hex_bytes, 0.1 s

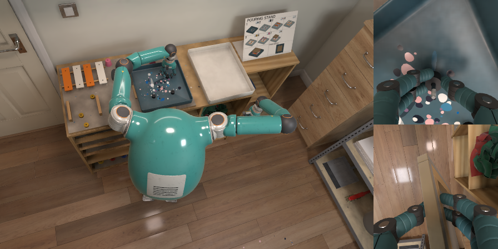R 598 1490 824, 0 100 1, -25 -1 97, 9, tips 0 -13 144, 12 13 145, -12 12 146. L 57 1433 1098, 0 100 0, 96 0 -29, 11, tips 0 14 145, 12 -11 146, -12 -17 147. Base. Camera 1476, 11 88 46, 99 -13 0

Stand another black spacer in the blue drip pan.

800800800800800800FF3800800800800800800800800800800800800800800800FFF8008648298007E680D80079382D800800800
